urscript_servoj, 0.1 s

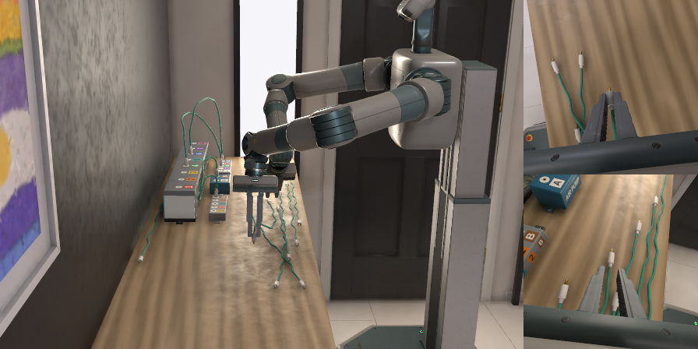R joints 82 12 -119 101 72 -101 -4, 528 -165 58, 10 -62 -78, -99 -15 0, 22. L joints 86 46 -107 103 71 -89 -33, 592 362 114, 2 35 -94, 100 -6 0, 12. Torso joints 784. Base. Camera 589 2138 827, -1 -96 -29, -100 1 1
servoj([1.4341, 0.2093, -2.0709, 1.7575, 1.2610, -1.7641, -0.0672]) # right
rq_move(211) # right
servoj([1.5064, 0.8027, -1.8672, 1.8011, 1.2370, -1.5464, -0.5720]) # left
rq_move(230) # left
set_torso([0.784])
set_base([0.000, 0.000, 0.0000])

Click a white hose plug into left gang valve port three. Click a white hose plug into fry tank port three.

servoj([1.4319, 0.2102, -2.0772, 1.7516, 1.2577, -1.7649, -0.0720]) # right
servoj([1.5069, 0.8038, -1.8669, 1.8007, 1.2378, -1.5462, -0.5733]) # left
rq_move(255) # left
set_base([0.000, 0.000, 0.0005])
